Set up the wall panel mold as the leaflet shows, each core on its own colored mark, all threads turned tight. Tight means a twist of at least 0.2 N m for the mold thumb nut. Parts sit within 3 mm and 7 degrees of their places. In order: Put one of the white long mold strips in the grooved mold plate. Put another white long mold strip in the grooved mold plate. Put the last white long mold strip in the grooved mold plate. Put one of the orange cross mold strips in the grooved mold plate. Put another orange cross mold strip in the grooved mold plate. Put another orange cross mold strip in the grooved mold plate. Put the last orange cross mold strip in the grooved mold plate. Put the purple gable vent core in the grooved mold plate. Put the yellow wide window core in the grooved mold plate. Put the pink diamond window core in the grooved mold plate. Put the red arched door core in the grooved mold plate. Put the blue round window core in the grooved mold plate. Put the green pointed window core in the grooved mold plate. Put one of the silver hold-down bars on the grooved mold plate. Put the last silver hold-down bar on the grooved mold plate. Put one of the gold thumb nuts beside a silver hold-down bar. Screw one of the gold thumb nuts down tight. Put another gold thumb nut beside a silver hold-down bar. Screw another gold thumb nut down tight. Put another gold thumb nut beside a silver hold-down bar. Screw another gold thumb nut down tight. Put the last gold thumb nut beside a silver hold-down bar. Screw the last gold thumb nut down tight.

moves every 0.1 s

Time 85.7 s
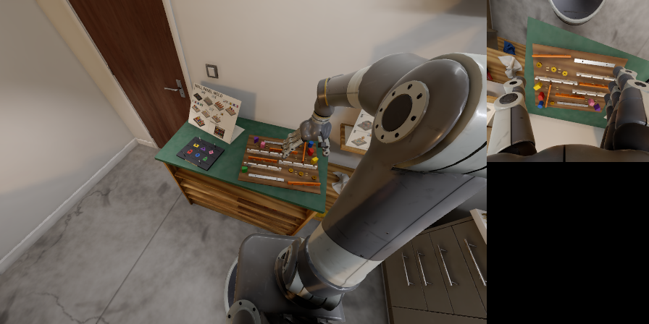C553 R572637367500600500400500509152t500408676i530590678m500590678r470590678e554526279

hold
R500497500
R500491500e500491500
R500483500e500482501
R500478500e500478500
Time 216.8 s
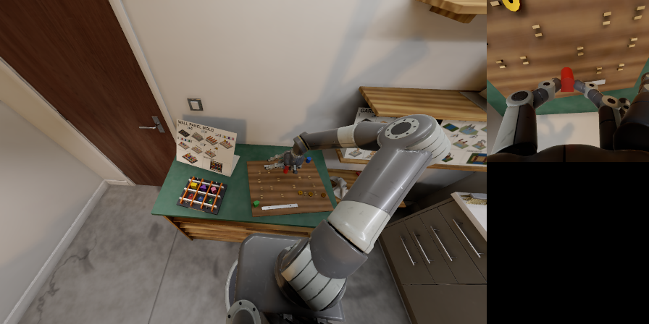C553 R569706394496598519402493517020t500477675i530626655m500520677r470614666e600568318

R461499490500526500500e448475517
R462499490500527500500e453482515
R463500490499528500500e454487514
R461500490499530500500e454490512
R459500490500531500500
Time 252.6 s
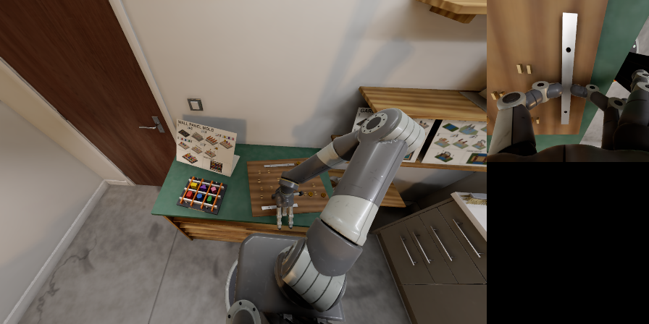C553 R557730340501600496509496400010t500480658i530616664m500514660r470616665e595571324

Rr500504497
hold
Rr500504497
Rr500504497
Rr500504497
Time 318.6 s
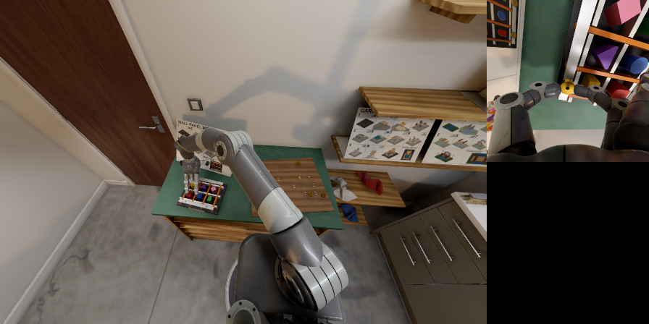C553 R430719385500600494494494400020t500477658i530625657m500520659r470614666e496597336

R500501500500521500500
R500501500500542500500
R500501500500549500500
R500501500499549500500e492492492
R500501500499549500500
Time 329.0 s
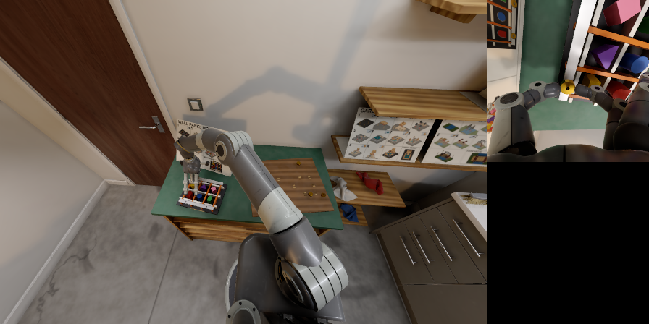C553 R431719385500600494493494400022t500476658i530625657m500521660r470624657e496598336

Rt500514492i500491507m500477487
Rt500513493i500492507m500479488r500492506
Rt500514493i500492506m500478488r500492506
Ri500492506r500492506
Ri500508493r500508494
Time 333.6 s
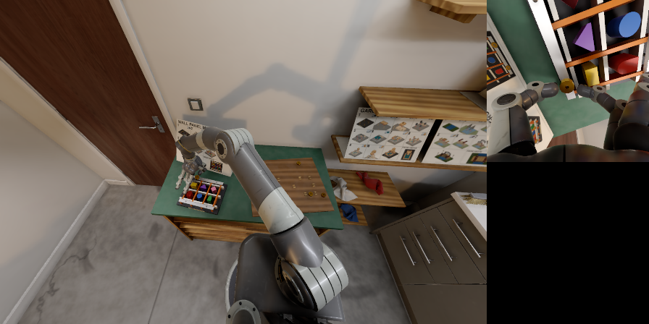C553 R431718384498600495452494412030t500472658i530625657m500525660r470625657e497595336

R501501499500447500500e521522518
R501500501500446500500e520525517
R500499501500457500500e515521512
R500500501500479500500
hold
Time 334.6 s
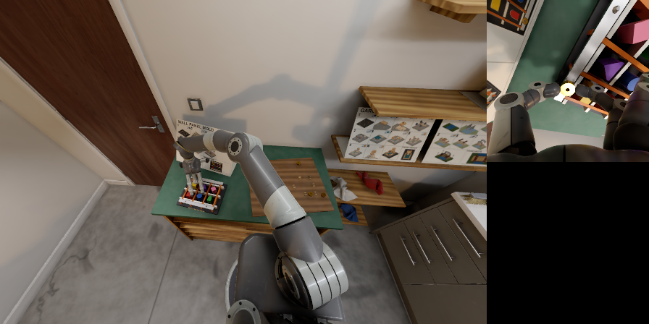C553 R431720385502600494521494402024t500475658i530625657m500523660r470625657e505606343

Rt500499500m500499500
R500501499500501500500t500504497i500498502m500491495r500497503
R500501499500502500500t500510494i500494505m500482490r500493506
Rt500514492i500491508m500477487r500493506
Ri500492507m500479489r500492506
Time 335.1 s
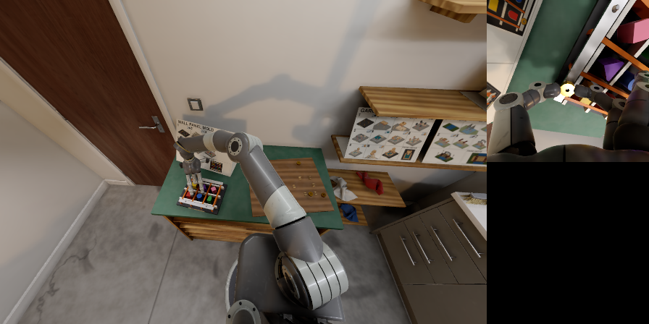C553 R431720384502600494520494402021t500476657i530618663m500520658r470619662e505606343

Rt500514493i500492506m500479489r500492506
Rt500514494i500492506r500492506
Ri500505496r500508494
Ri500505496r500511491
Rr500509492
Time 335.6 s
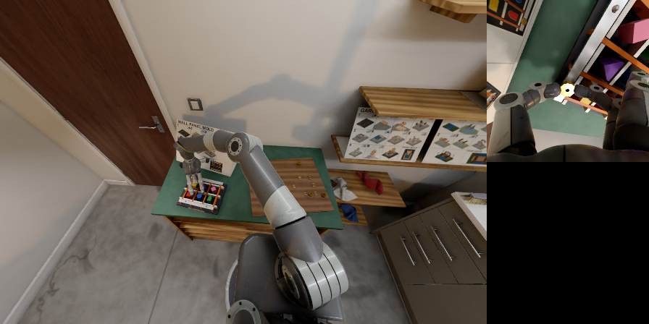C553 R431720384502600494520494402021t500476657i530614666m500520658r470621660e505606343

Ri500505496r500507494
Ri500505496
hold
Ri500505496
hold
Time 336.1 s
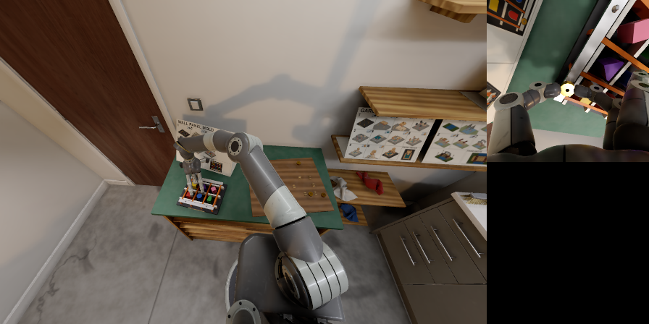C553 R431720384502600494520494402021t500476657i530617664m500520658r470626656e505606343

hold
hold
R500500500500520500500
R500500500500540500500
R500500500500547500500e504495501
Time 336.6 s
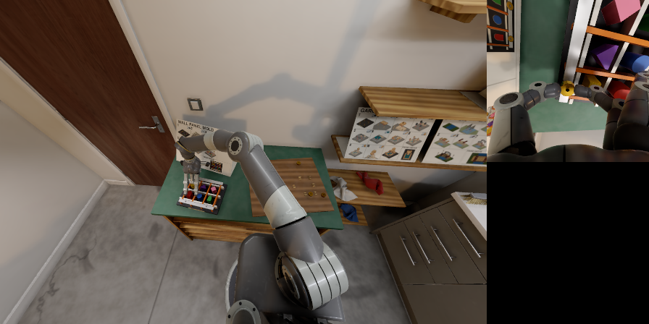C553 R431720384499600494481494402021t500476657i530621661m500520658r470626656e505605343

R500500500500546500500e500492499
R500500500500546500500e494486495
R499500500500546500500e490484492
R500500500500547500500
R500500501500547500500
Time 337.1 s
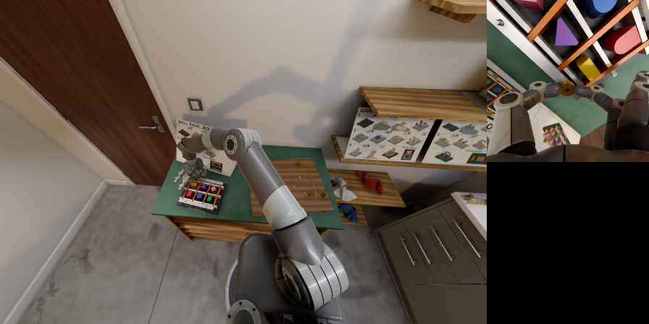C553 R431720384495600497411494454021t500476657i530621661m500520658r470626656e503598340

R500500501500546500500
R500500501500546500500
R500500501500543500500
R500500501500538500500
R500500501500534500500
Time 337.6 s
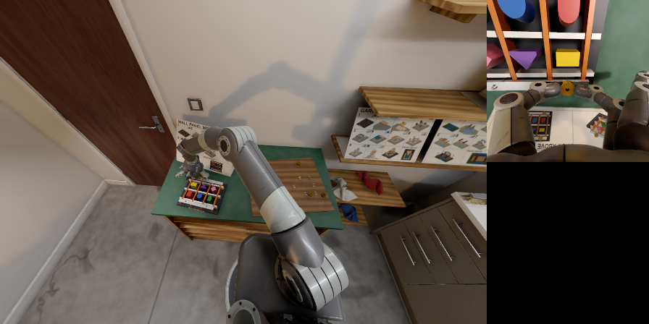C553 R430720385494600501406494533020t500476657i530621661m500520658r470626656e499593337

R501500500500533500500
R501500500500534499500
R500501500500534499500
R500501500500534500500
R500501500499534500500
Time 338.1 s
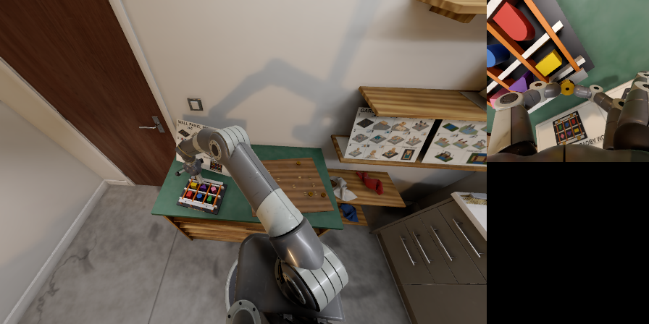C553 R431720385496600505445494583020t500477658i530621661m500520658r470626656e493590332

R500501500499526500500
R500501500500512500500
hold
hold
R500497500t500510495i500504497m500484492r500501499
R500494500500499499500t500504499i500501499m500494498
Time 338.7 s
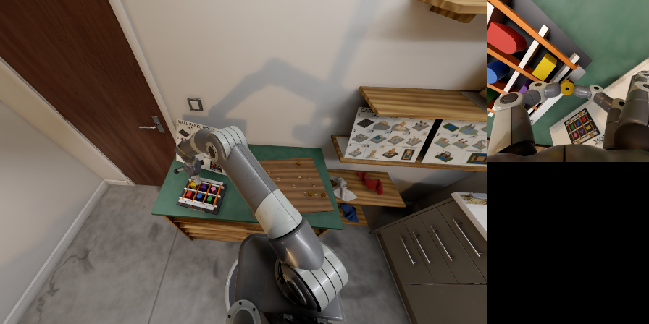C553 R431720385497600505459494591020t500476658i530621660m500520658r470626656e491589330

R500493499500488499500t500499500i500499500m500501500r500500501
R500495499500475500500t500498500i500499501m500502500
R500499500499470500500t500496500m500504500
R500501500499471500500t500496500i500504496
R500501500500482500500i500505496m500504501
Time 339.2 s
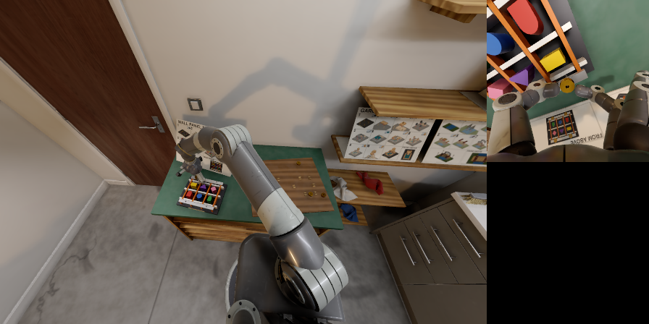C553 R430718385495600503425494566026t500474658i530620662m500523659r470625656e495589333

Ri500504496
Rm500502501
Ri500505496
Rt500506500m500497501
R500503500m500496500
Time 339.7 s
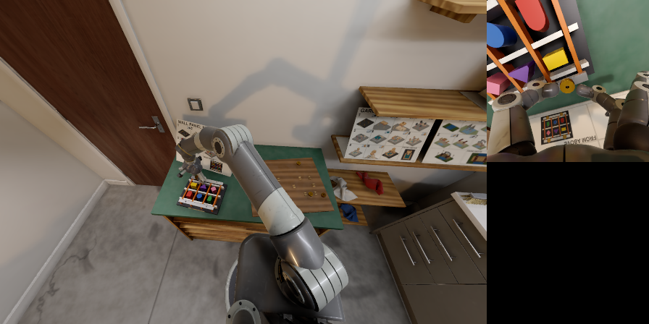C553 R430718385495600503422494563026t500474658i530622660m500524660r470625656e495589333

R500506500t500505500m500495500
R500505500500499500500t500498500m500495500r500500501
Rt500500499m500496498r500499501
R500503500500501500500t500501499i500499500m500496498r500495504
R501503500500502500500t500504499i500499501m500496498
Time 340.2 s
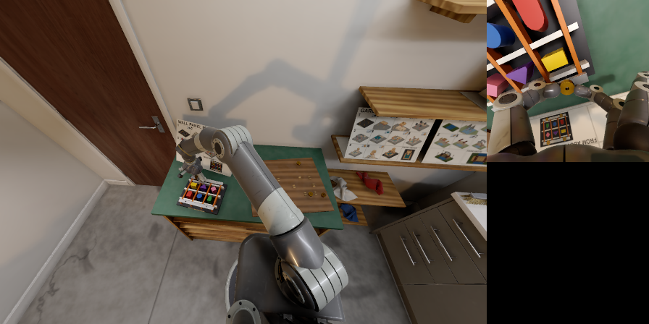C553 R430720385495600504422494563022t500475657i530620661m500520659r470619662e495590334

Ri500499501r500499501
Rt500503500i500501499r500502498
hold
R500502500
Ri500506494r500505496
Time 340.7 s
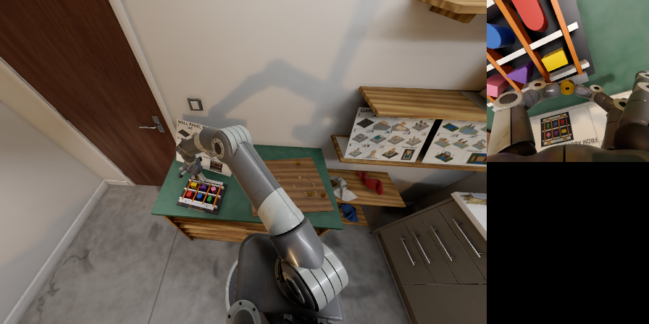C553 R430720385495600504423494563021t500476657i530620661m500521659r470615665e495590334

Rr500505496
Rr500505496
Rr500505496
Rr500505496
Rr500505496
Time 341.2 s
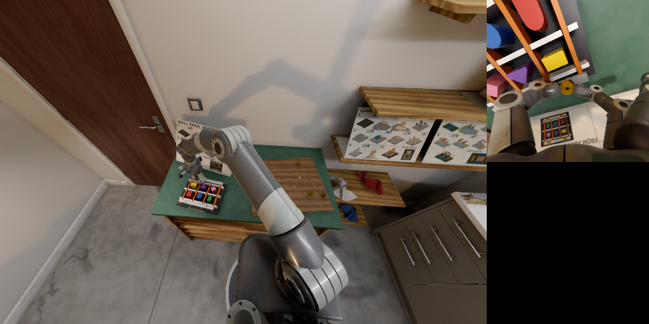C553 R430720385495600504423494563021t500476657i530626655m500521659r470623659e495590334

Rr500505496
hold
hold
hold
R500502500500511500500
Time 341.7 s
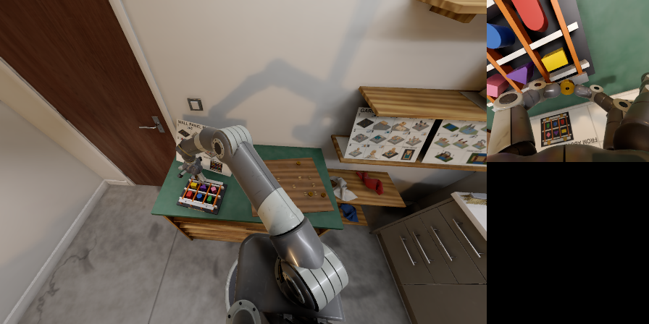C553 R430720385495600504424494565021t500476657i530626655m500521659r470626655e495590334

R500502500500522500500
R500502500500525500500
R499502499500524500500
R499502499500515500500e498501499
hold
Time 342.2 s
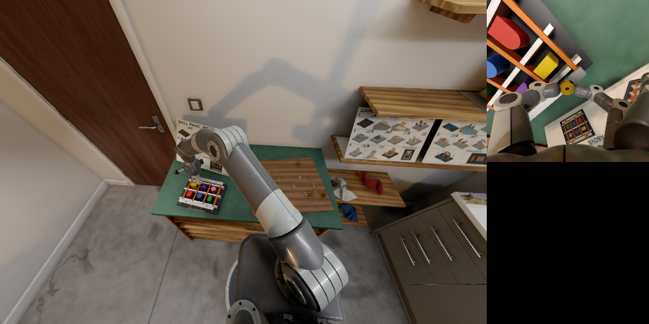C553 R431719385497600505452494588021t500476657i530626655m500520659r470626655e492589331

R501502500
hold
Rm500497499
Rt500501500m500499500
R500501500t500499500m500501500
Rt500497500m500502500
R500500500t500496500m500503500
R501499500t500495500m500505500
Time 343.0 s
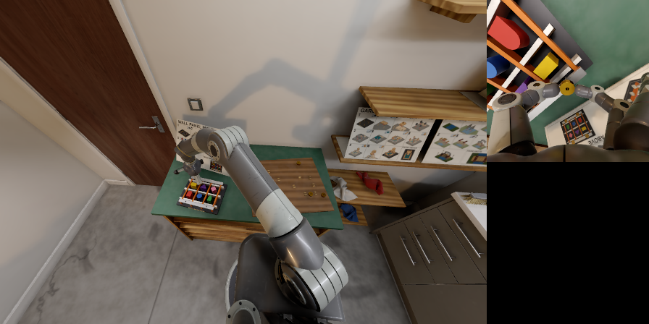C553 R430720385497600505452494588025t500473657i530626655m500522659r470626655e493589331

R501497500t500495500i500500501m500506500r500499501
R500491500i500499501m500505501
R503484499t500498501
R516480494r500499501
R530481489
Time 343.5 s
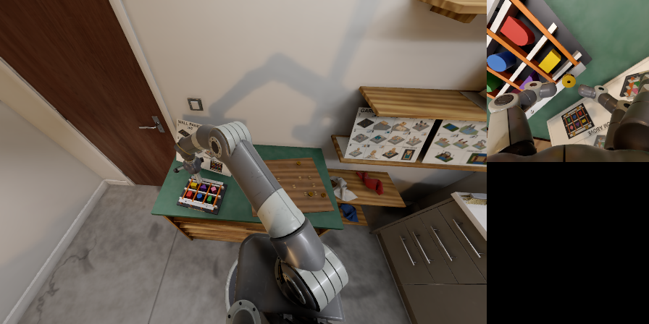C553 R434714384497600505452494588036t500469658i530625657m500528660r470625656e496583330

R542488485
R548495483
R549499482
R550500482
R551500483499499499500
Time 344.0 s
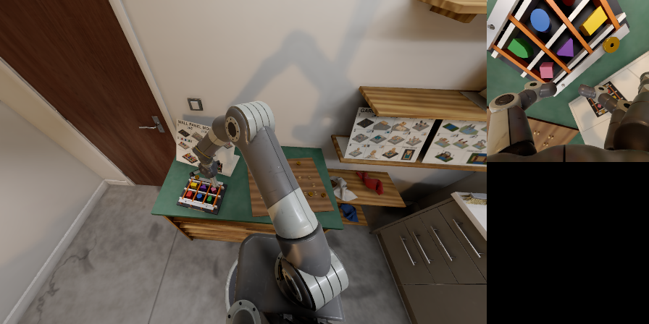C553 R459710375496600506452493587036t500469658i530625656m500528660r470625657e509566328

R551500483499498499500
R550501483499498499500
R550501484499498500500
R551500486499498500500
R552500487499498499500
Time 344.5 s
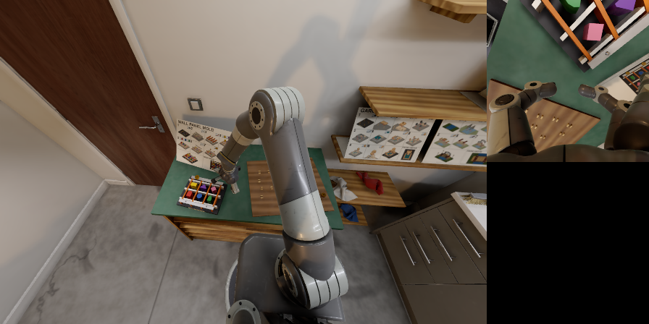C553 R487710366496600505448493585036t500469658i530625656m500528660r470625657e523556325

R552500487499498499500
R551500489499498500500
R552500491499498500500
R553500493500497499500
R552500495500497499500
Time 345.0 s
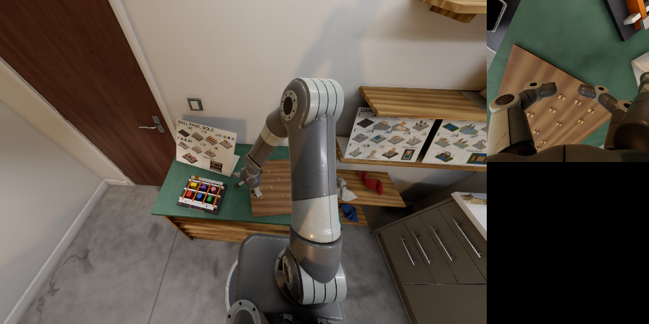C553 R516710360496600505444494583036t500469658i530625656m500528660r470625657e540551324

R552500496499498499500
R553500497499498500500
R554500499500498500500
R553500499500498500500
R553500500500497499500
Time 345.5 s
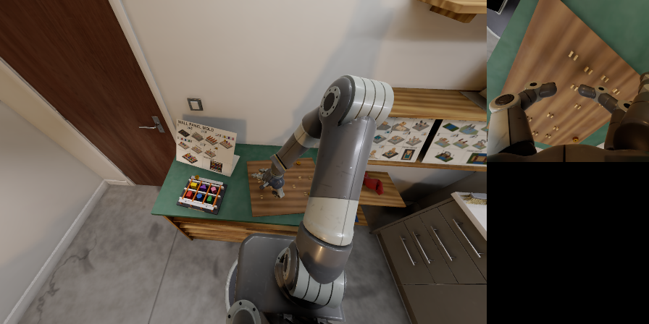C553 R545710359496600504440494580036t500469658i530625656m500528660r470625657e562550321

R553500501499498499500
R553500502499498500500
R553501502500498500500
R553500502
R553500501500499499500
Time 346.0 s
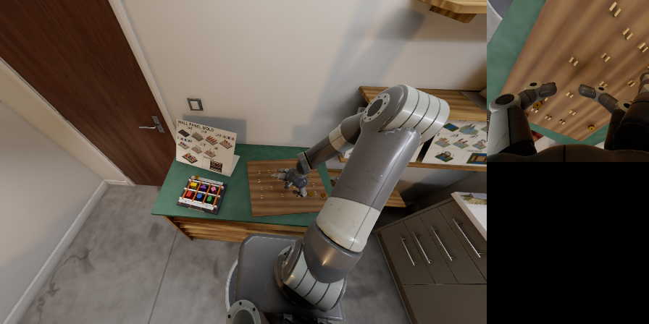C553 R574710360496600504437495577036t500469658i530625656m500528660r470625657e583552314

R552500501500498500500e537509483
R552502502500499500500e536512484
R552506502
R543514502
R531521502
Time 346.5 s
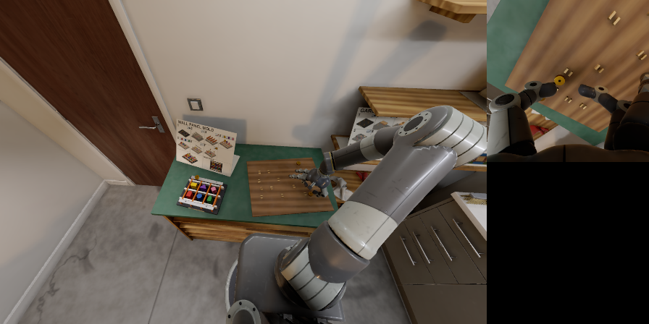C553 R602714360496600503436495576036t500469658i530625656m500528660r470625657e602560307

R517521501
R506515500
R501507500
hold
hold
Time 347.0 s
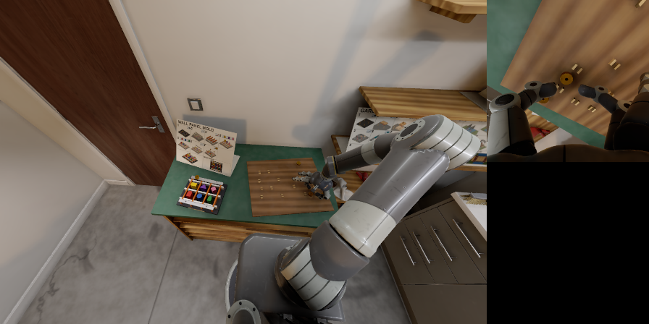C553 R607720361496600503436495576036t500469658i530625656m500528660r470625657e605565310

hold
R499507499
R499515499501500499500
R500517499
R500514500
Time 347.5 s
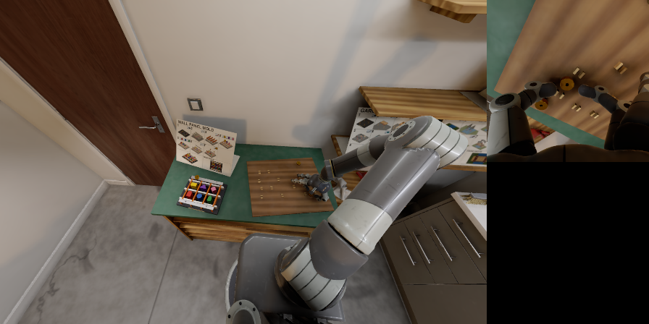C553 R607726360497600504436495577036t500469658i530625656m500528660r470625657e605568312

R500511500
R499510499
R500507500
R500504500
R500502500
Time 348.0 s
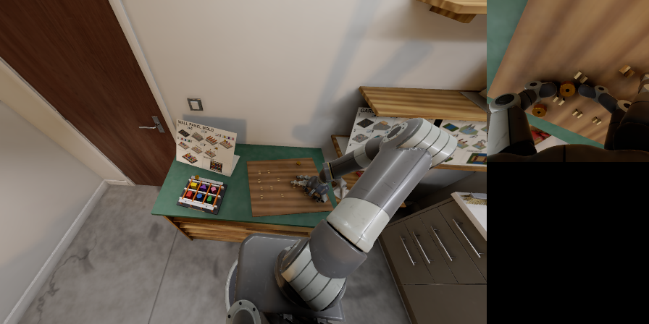C553 R607730360497600504436495576036t500469658i530625656m500528660r470625657e605572315

hold
R500501500t500501500
hold
Rt500505500m500496500
Rt500505500m500495500
hold
Rt500503500m500495500
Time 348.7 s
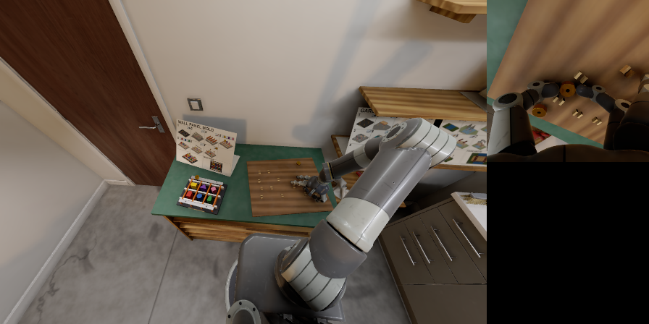C553 R607730360497600504436495576027t500473658i530625656m500524660r470625657e605572315

R500501500500499500500m500495500
Rt500503500m500495500
R500500500500501500500t500500499i500499501m500497499r500499501
Rt500506497i500496503m500489494r500494505
R500501500t500511494i500494505m500481489r500493506
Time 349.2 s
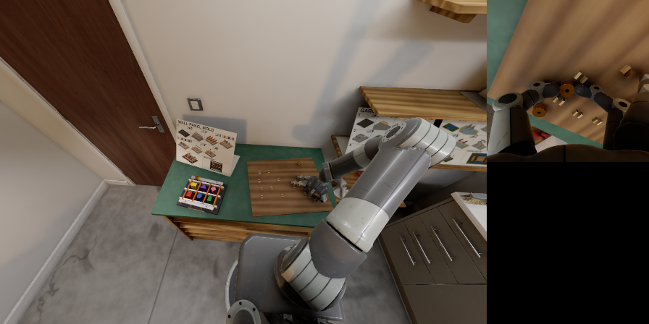C553 R607730360497600504436495577022t500475657i530622658m500520659r470622659e605572315

Rt500513494i500492506m500479488r500492506
Rt500514494i500492506m500478489r500492506
Ri500504497r500508493
Rr500512490
Ri500507495r500512489
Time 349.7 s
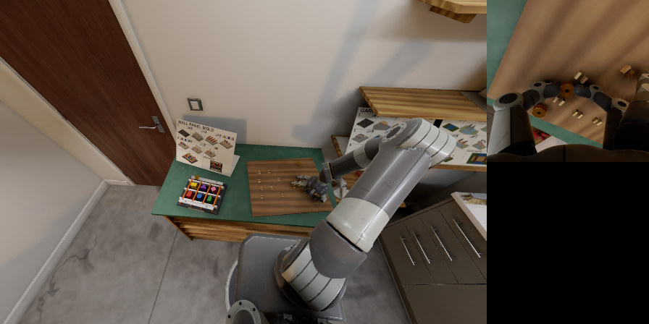C553 R607731360497600504436495577020t500476657i530622659m500519659r470626655e605572315

Ri500505496r500506495
Ri500503497r500499500
Rr500500499
Ri500503497r500499501
hold
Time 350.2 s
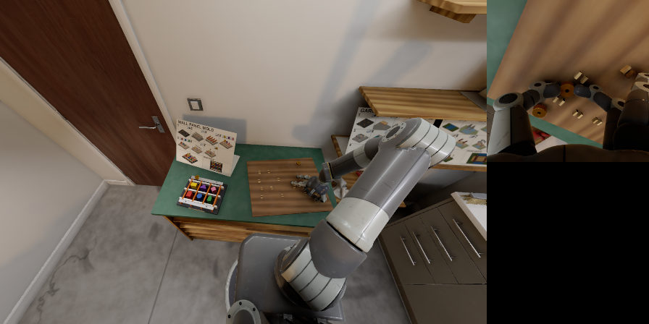C553 R607731360497600504436495577020t500476657i530624658m500519659r470627654e605572316

hold
hold
R500495500
R499489500500499500500
R498482500
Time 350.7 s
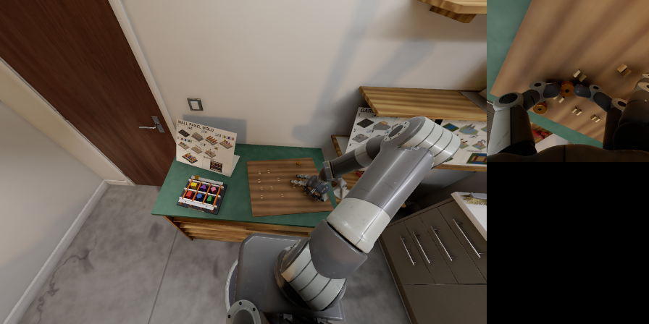C553 R606727360497600504435495576020t500476657i530626656m500519659r470627655e605570314

R494478499
R477479498
R460483497
R450490496500499500500
R447496496500496500500
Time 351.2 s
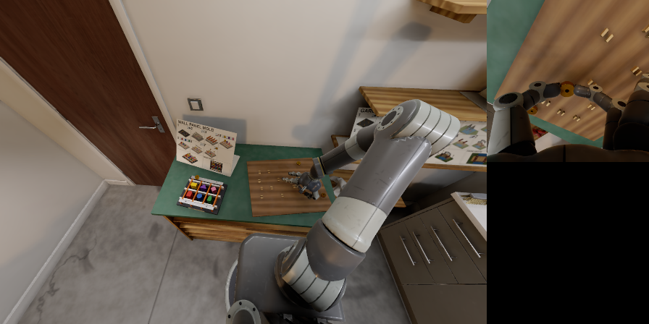C553 R588719359497600505434495575020t500476657i530626656m500519659r470627655e594560315

R447499495499489500500
R448499495499481501500
R447499496500476501500
R447499496500473500500
R448499495500471500500
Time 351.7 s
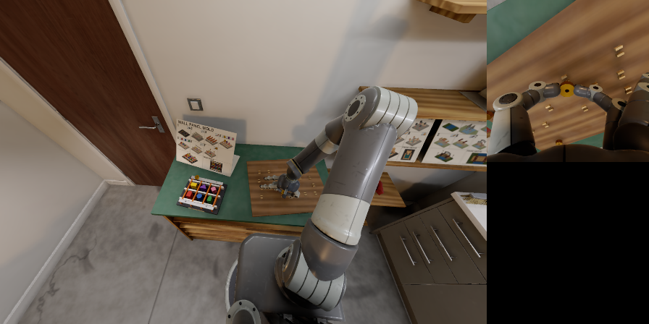C553 R559718356496600503409495542020t500476657i530626656m500519659r470627655e576556323

R449499495500469500500
R451499496500468500500
R452499496499468501500e484504509
R454500496499468501500e487506509
R456500496500468500500e486506509
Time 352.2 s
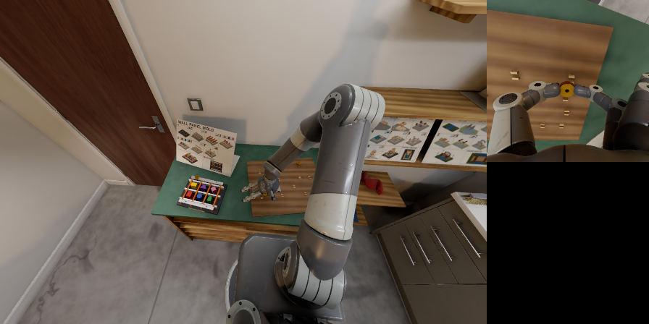C553 R532718354495600499402495481020t500476657i530626656m500519659r470627655e564557328

R457499496500468500500
R457499497500468501500
R458499497500468501500
R458499497500468500500
R457499496500468500500
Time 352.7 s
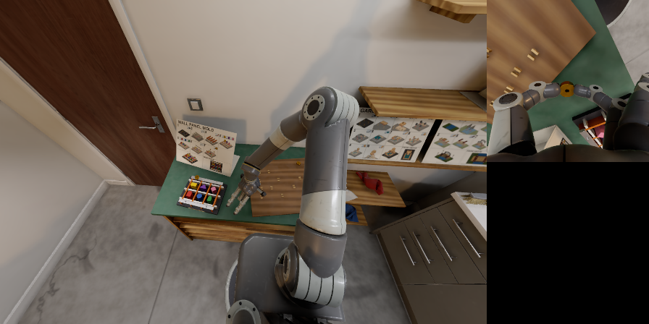C553 R508718352497600496432495427020t500476657i530626656m500519659r470627655e556562333

R457499496500468501500
R457499497500468501500
R456499497501468500500
R455499496501468500500
R454499496500468500500
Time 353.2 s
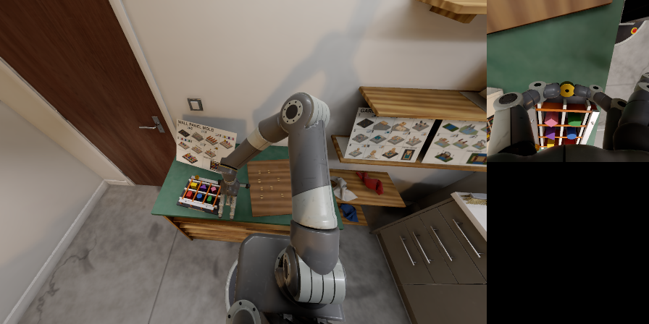C553 R484717350499600495488495401020t500476657i530626656m500519659r470627655e544568338

R452499495500468500500
R450499496500468500500
R448499495500470500500
R447499495500472501500
R447499495501474501500
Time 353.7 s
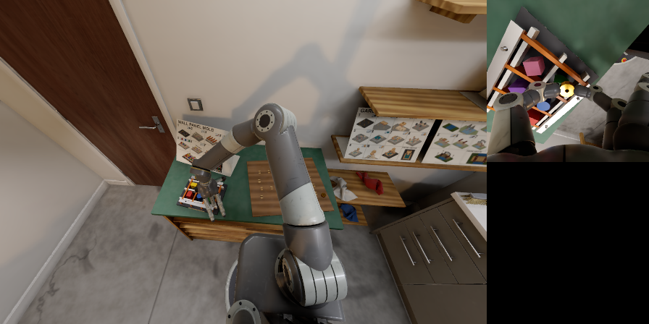C553 R456717347502600495545494411020t500476657i530626656m500519659r470627655e526578341

R447499495501477501500e465520499
R447499495501484500500e465520497
R449499496501491500500
R453498496
R460499496
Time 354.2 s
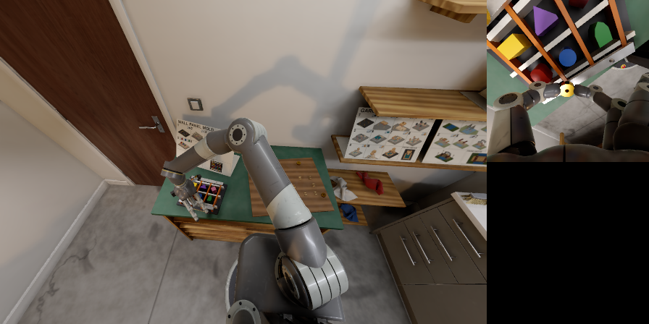C553 R428716345504600496563495423020t500476657i530626656m500519659r470627655e507588339

R471499497500500501500
R483500498
R492499500
hold
hold
